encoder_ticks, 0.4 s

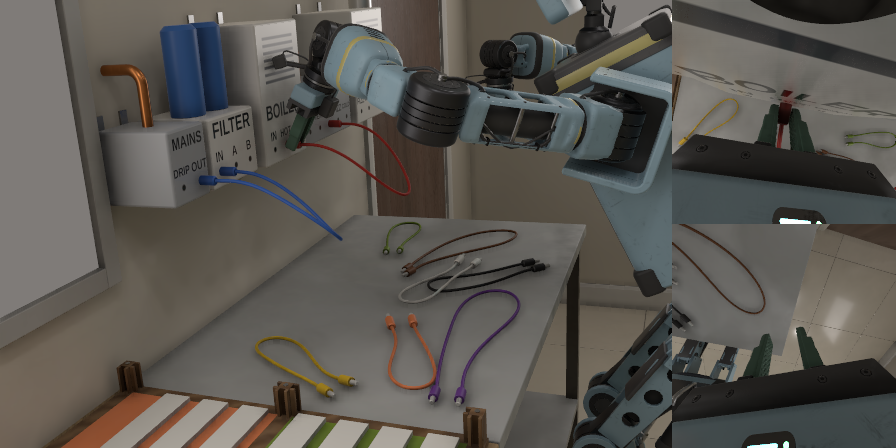R joints 131 77 -90 129 -78 98 -152, 370 -340 230, 0 1 -100, 44 -90 -1, 35. L joints 132 47 -85 89 82 -86 42, 631 293 343, 48 0 -88, -1 -100 0, 17. Torso joints 408. Base. Camera -47 1656 613, 39 -88 -28, -92 -39 -7
3540,2918,1019,3519,1159,3164,317,35,3554,2584,1084,3062,2976,1074,2520,17,408,0,0,2048

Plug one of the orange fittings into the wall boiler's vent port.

3540,2918,1018,3518,1158,3164,316,35,3553,2582,1085,3059,2976,1074,2517,34,408,0,0,2048
